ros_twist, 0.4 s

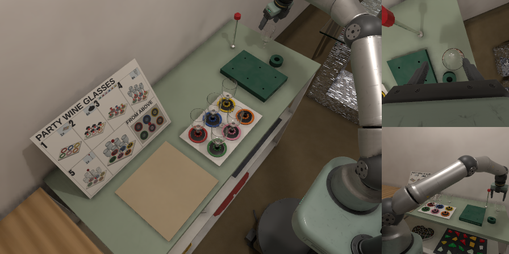R 648 -438 164, 26 -7 -96, -26 -96 -1, 76. Camera 232 568 976, 35 -40 -85, -76 -65 -1

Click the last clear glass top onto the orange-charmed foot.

twist: {linear: {x: 0.010, y: -0.047, z: -0.031}, angular: {x: 0.00, y: 0.00, z: -0.03}}
gripper: {position: 0.076}
